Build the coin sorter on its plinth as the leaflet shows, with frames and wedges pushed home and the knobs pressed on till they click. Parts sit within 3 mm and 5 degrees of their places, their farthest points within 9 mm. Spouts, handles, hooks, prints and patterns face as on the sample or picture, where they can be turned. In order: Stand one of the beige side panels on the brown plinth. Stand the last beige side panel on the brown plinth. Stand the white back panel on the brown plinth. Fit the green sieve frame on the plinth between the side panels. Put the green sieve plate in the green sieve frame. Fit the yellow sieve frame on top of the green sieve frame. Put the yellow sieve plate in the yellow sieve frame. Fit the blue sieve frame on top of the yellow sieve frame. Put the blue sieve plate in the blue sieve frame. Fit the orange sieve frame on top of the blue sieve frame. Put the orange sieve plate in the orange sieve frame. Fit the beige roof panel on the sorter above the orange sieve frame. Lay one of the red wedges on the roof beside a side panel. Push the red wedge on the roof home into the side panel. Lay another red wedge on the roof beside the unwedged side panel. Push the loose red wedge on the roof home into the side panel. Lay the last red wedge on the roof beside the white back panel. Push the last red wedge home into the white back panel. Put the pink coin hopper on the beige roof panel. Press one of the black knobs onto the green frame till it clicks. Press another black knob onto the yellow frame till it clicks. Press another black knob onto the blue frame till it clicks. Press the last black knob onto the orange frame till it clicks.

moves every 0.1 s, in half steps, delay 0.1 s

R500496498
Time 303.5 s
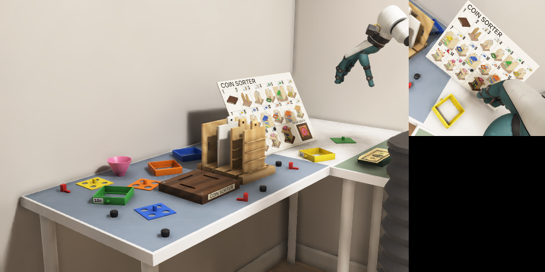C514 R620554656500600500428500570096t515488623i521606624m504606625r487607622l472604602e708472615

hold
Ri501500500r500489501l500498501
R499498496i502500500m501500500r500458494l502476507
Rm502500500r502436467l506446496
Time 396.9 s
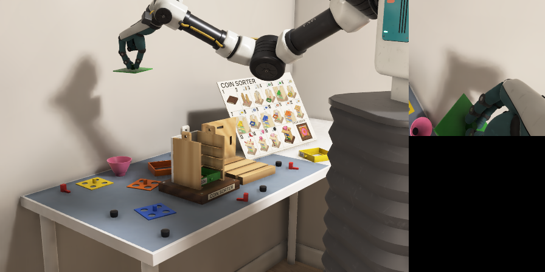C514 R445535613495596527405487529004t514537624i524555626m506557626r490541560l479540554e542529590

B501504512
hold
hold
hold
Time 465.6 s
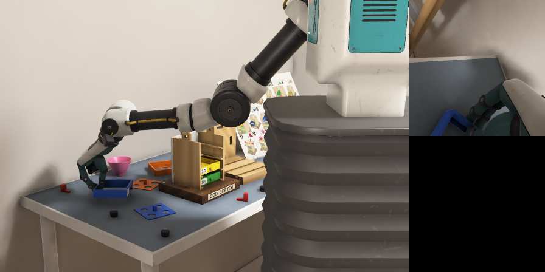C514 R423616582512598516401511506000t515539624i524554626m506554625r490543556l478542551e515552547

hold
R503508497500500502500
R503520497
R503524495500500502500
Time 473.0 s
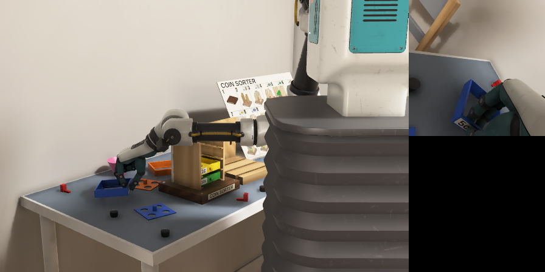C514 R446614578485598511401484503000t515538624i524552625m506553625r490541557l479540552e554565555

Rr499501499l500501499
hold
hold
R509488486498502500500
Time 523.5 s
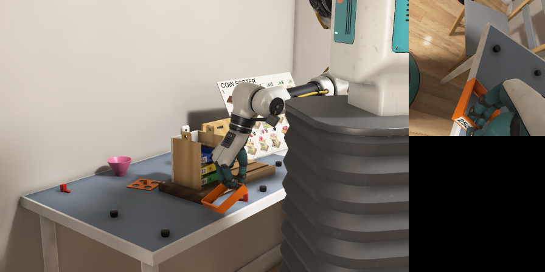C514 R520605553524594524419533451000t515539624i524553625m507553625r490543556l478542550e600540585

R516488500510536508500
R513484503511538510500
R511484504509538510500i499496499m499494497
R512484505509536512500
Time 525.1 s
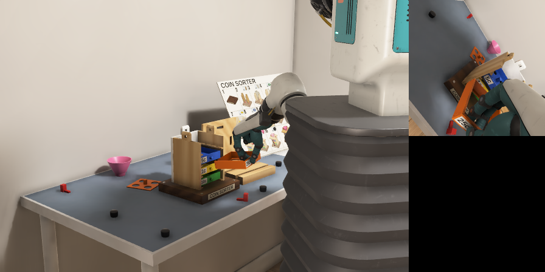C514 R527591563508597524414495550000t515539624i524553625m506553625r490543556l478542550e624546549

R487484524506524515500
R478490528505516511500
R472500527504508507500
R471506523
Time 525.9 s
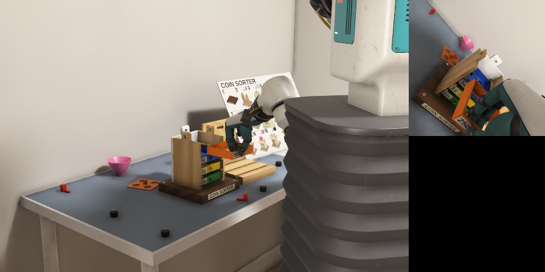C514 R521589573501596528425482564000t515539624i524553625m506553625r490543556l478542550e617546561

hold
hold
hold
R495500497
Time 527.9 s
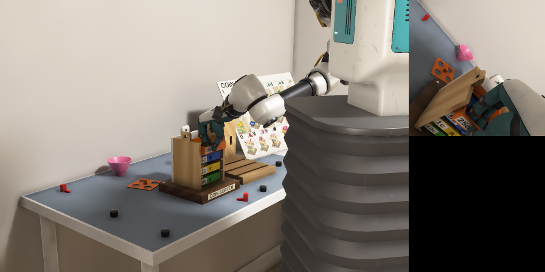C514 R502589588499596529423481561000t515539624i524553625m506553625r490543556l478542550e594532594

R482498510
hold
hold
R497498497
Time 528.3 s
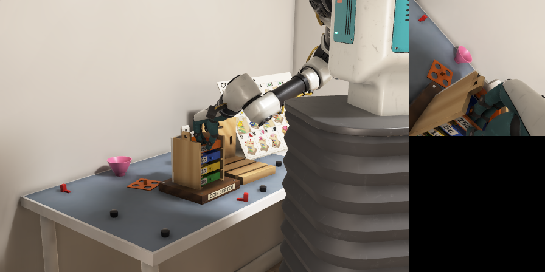C514 R499589591499596529423481560000t515539624i524553625m506553625r490543556l478542550e589529597

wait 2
Rt500505498i499498499m500497498
Rt500499500i500499500m500499500
Rt500498500i500502500m500502500
Rt500496500i500505500m500505500
hold
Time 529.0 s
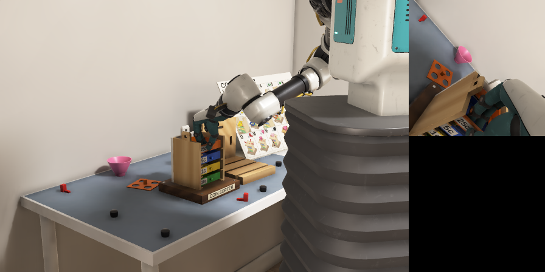C514 R499589591499596529423481560003t515536624i524554625m506554625r490543556l478542550e589529597

Ri500505500m500505500
Ri500504500r500499502l500499501
Rm500502500r500498506l501498505
R499494496500502502500t500499501i500501500m500501500r500498505l500498504
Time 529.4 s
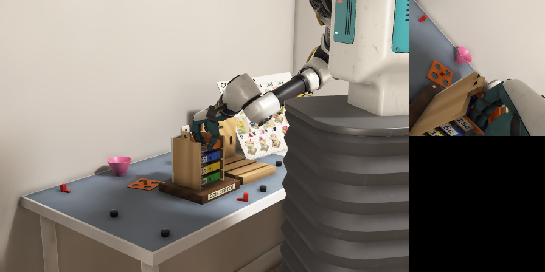C514 R499589591499596529423481560011t515534624i524560625m506560625r490543556l478542551e589529597

R499486496504506501500r500498507l501499506
R499478494507508502500l500499504
R499474494509508502500r500499504l501499504
R507476488506508501500r500500502l500500502
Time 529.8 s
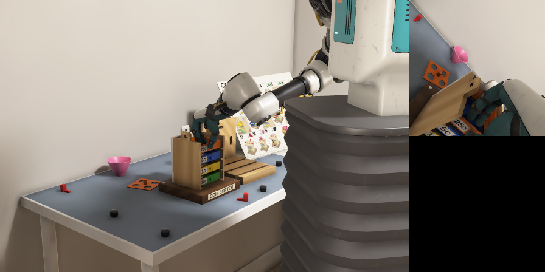C514 R499587591499595531425478563013t515533625i524561625m506560625r490540564l479539557e590532595

R519484477504506501500
R536490463r500500501l500500501
R552494451
R552494451
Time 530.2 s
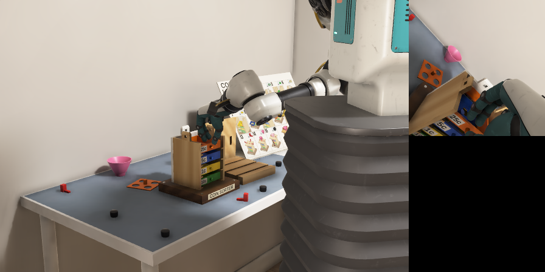C514 R504584587499594535428476565013t515533625i524561625m506561625r490540566l478539559e595540587

R540496460
R523496476
hold
R499500496
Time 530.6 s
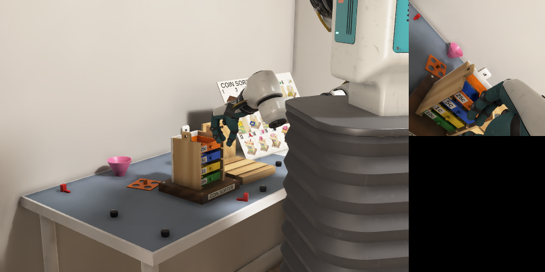C514 R512583579499594535428475565013t515533625i524561625m506561625r490540566l478539560e606547573

R497500497
hold
hold
hold
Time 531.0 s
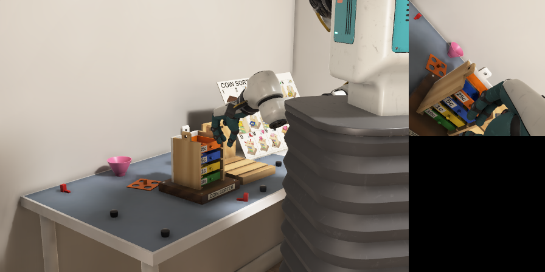C514 R513583579499594535428476565013t515533625i524561625m506561625r490540566l478539560e607547572

hold
R499496496
hold
hold
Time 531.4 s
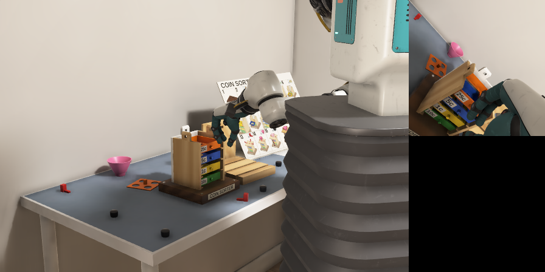C514 R513583579499594535428476565013t515533625i524561625m506561625r490540566l478539560e607547572

hold
R485490497502502500500t500496500i500504500m500504500
R468478497504506501500
R447464500504510501500i500503500
R429454505507512502500
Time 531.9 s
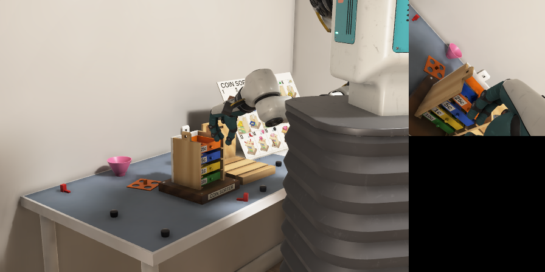C514 R510581579499593536429475566018t514530625i524563625m506563625r490540566l478539560e604550570

R413454513507516504500
R402462519505520505500
R398478529501522506500
R397494535498524507500
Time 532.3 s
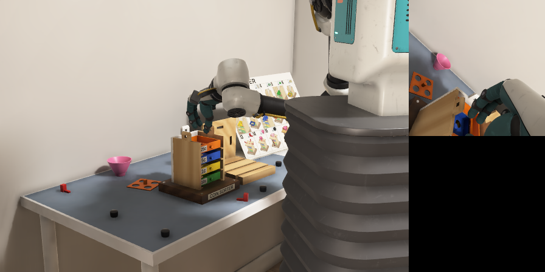C514 R494573582501592539437470572021t514529625i524564625m506564625r490540566l478539560e582560565

R403514542496526509500
R406530547492528510500
R417546549490526511500
R427558548488526511500
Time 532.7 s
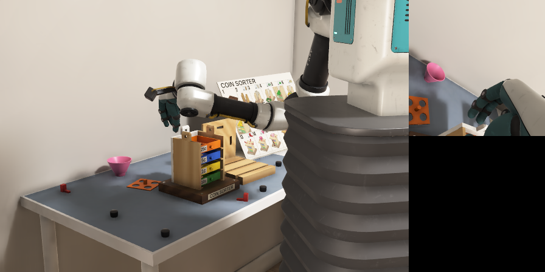C514 R473576591503593535453470583021t514529625i524564625m506564625r490540566l478539560e559562563

R439572547484526510500
R449582545482524510500
R459588545484522510500
R469592542484522510500
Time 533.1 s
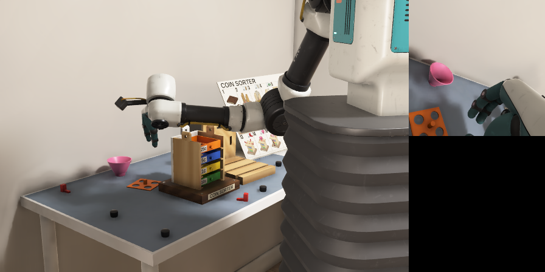C514 R460590601503597524471478593021t514529625i524564625m506564625r490540566l478539560e546560562

R476590537483520508500
R483582531483516508500
R489564523487512505500
R493542514493508504500
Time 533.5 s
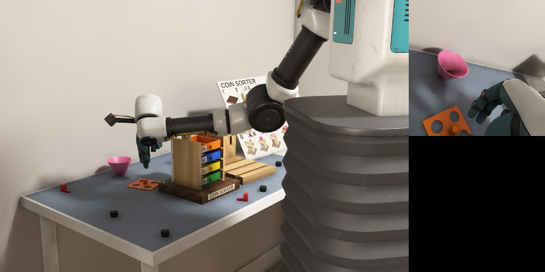C514 R454608608501599512486488598021t514529625i524564625m506564625r490540566l478539560e536557560

R498520507
hold
hold
hold
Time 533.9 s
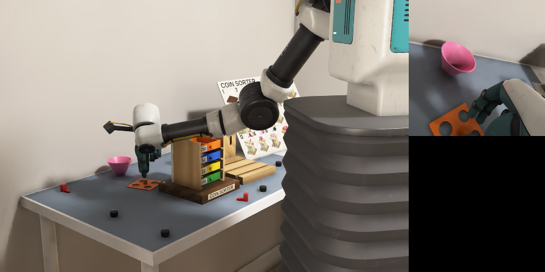C514 R452615611500600509490491599021t514529625i524564625m506564625r490540566l478539560e533555559

hold
hold
R504496499
R504494501
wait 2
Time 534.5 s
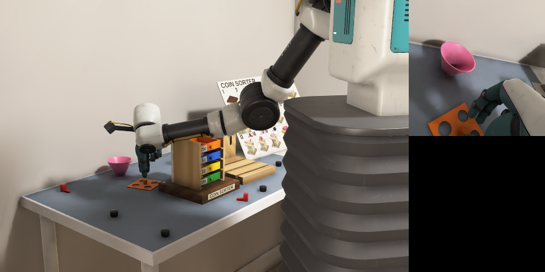C514 R453615611499600509490491599021t514529625i524564625m506564625r490540566l478539560e533556559

hold
R501506498
R503516497498500500500
R503522495
R501522496
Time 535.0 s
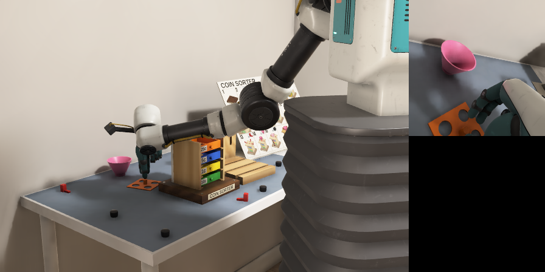C514 R453616611499600509490491599021t514529625i524564625m506564625r490540566l478539560e533556558

R501520498
R501516498
hold
R501500498
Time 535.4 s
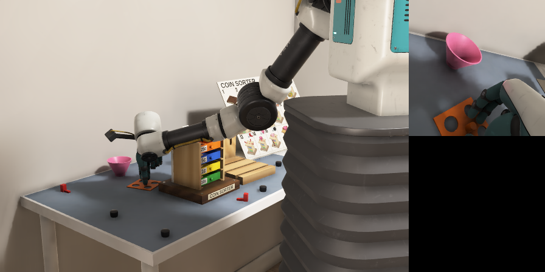C514 R453621611499600508490492599021t514529625i524564625m506564625r490540566l478539560e531555557

Rt501500500
Rt501507500i500495500m500495500
Rt501506500
Rt500506500i500495500m500495500
Rt500505500i500495500m500495500
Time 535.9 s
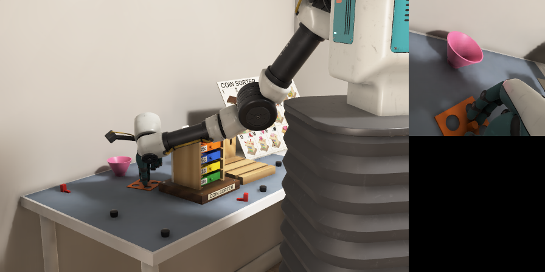C514 R453622611499600508490492599013t515533625i524561625m506561625r490540566l478539560e531555557

Rt500505500i500495500m500495500
Rt500505500i500495500m500499500
Rt500500499i500494500m500501500
Rt500505498i499498499m500497499
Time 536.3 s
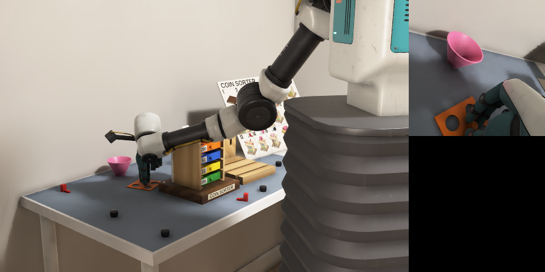C514 R453622611499600508490492599005t515537625i524556626m506558626r490540566l478539560e531555557

Rt500506498m500495498r500500498l501501498
Rr500500497
Rt501506499l501500497
Rr500500497l500500498
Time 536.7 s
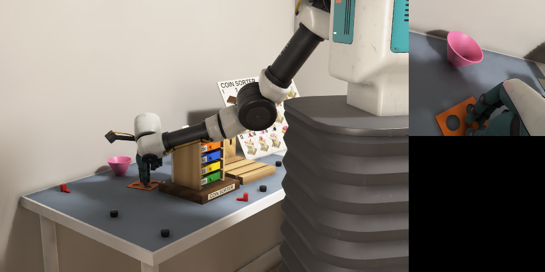C514 R453622611499600508490492599004t515537625i524556625m507557626r490540564l479540558e531555557

Rl500500498
hold
Ri500497499r500501499l500501499
R502494500
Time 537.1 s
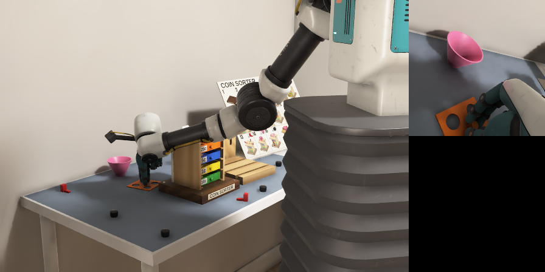C514 R453622611499600508490492599004t515538625i524556625m507558626r490540562l479540556e531555557

R502480500
R501462498
R494438493501494504500
R486420485501488506500
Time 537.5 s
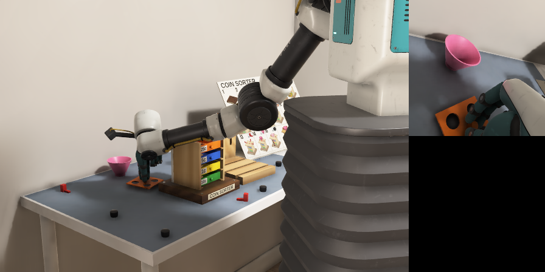C514 R453618611499600508490492599004t516537625i524555625m507557626r490541561l479540555e532556558

R485408473504478507500
R488406460504470509500
R504412450504464507500t500506498r500501499l500500499
R516416445501462506500
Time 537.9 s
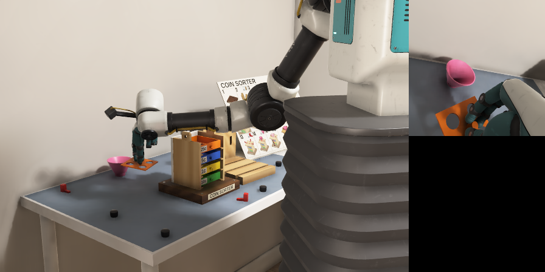C514 R450602606493599510476489596004t516537625i524555625m507557626r490541561l479540555e540557563

R529424440500462502500
R538428437502462500500
R546434435501462498500
R550436435501462496500
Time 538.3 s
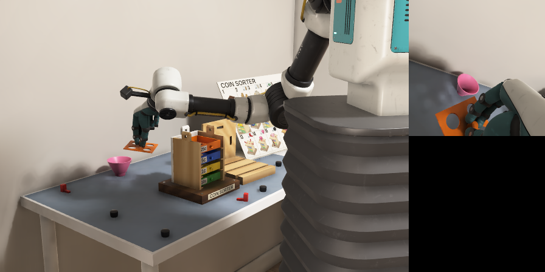C514 R455586594488599509452486587004t516538625i524555625m507557626r490542560l478540554e552557570

R556440433501460494500
R560444432498462492500
R560448434498464492500
R555454439498470492500
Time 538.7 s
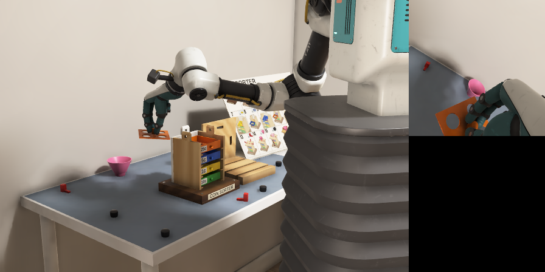C514 R466574581489599507430488570004t516538625i524555625m507557626r490542560l478540554e564551581

R544466452499476494500
R529478466499484494500
R512490481499492496500
R502496489
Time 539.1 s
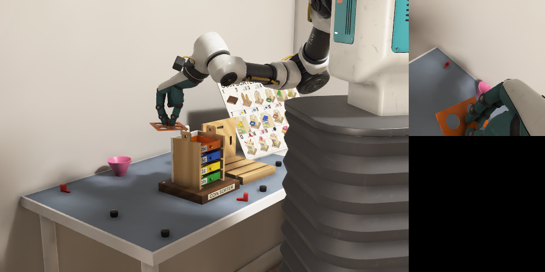C514 R476567572492600505418491557004t516538625i524555625m507557626r490542560l478540554e569537595

hold
hold
hold
hold
B496497495
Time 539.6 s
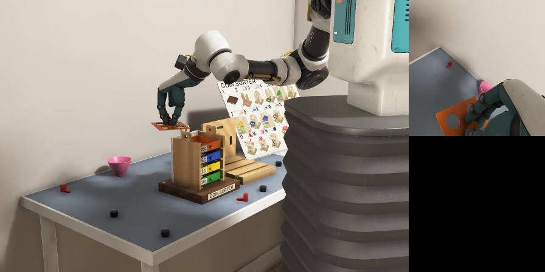C514 R476567571493600504417492556004t516538625i524555625m507557626r490542560l478540554e569536596

B490491487
B483484480
B478479473
B475477469
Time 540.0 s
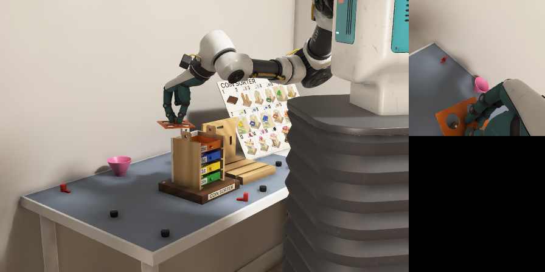C514 R482567577494600505419492559004t516538625i524555625m507557626r490542560l478540554e576535600

B474477468
B475478470
B479481474
B484486480
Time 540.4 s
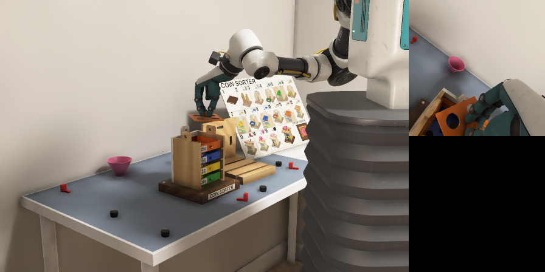C514 R503567600494600505426492566004t516538625i524555625m507557626r490542560l478540554e597536612

B491492488
hold
hold
hold
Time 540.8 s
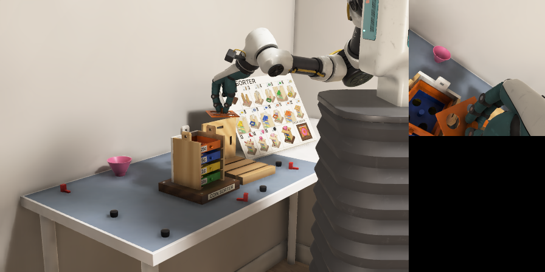C514 R512567607494600505428492569004t516538625i524555625m507557626r490542560l478540554e606537615

hold
hold
hold
hold
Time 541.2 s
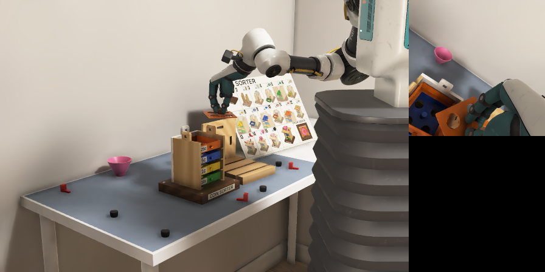C514 R510567606494600505428492569004t516538625i524555625m507557626r490542560l478540554e606536615

hold
hold
R499498488500494498500
R503500479499488496500
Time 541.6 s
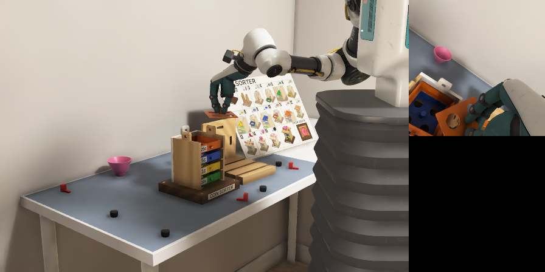C514 R511567607494600505428492569004t516538625i524555625m507557626r490542560l478540554e606536615

R506502466499478494500
R510506454496472493500e504442534
R514512445496466493500e508454527
R515518441497462495500e522522482
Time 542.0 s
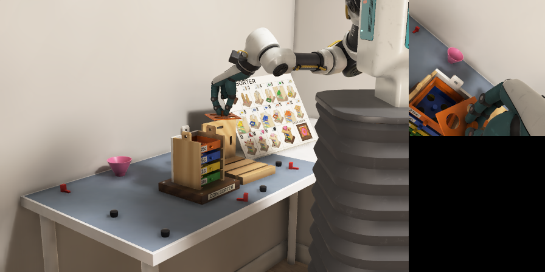C514 R513568600497600503417496556004t516538625i524555625m507557626r490542560l478540554e607525622

R512526438497460497500e538592433
R512530438500462498500e539606413
R512540438500462502500e541598404
R509546442501464504500e539576406
